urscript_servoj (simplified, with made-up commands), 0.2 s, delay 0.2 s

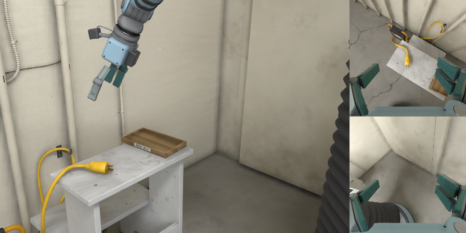R joints -64 60 120 -65 -18 -48, 237 -343 661, 77 17 -61, -1 -96 -29, 120. L joints -23 86 69 69 -54 -113, 277 713 743, 11 42 -90, 97 -23 1, 120. Torso joints 200. Camera -604 558 1017, 93 -3 -36, -3 -100 1
right: servoj([-1.1208, 1.0498, 2.0967, -1.1359, -0.3192, -0.8388])
right: rq_move(0)
left: servoj([-0.4004, 1.5031, 1.2054, 1.2114, -0.9372, -1.9774])
left: rq_move(0)
set_torso([0.200])

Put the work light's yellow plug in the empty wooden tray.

right: servoj([-1.1397, 1.0795, 2.1089, -1.1423, -0.3453, -0.8135])
left: servoj([-0.3748, 1.4965, 1.2026, 1.2026, -0.9631, -1.9882])
set_torso([0.154])
